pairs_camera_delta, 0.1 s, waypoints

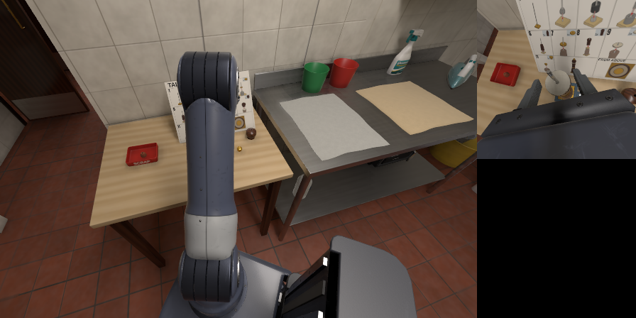R -138 -197 875, -45 5 89, 77 -48 41, 66. Camera 745, 0 -66 -75

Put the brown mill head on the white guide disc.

position x=+10 y=+4 z=-10 rotation rx=-0.2 ry=-0.1 rz=+0.1
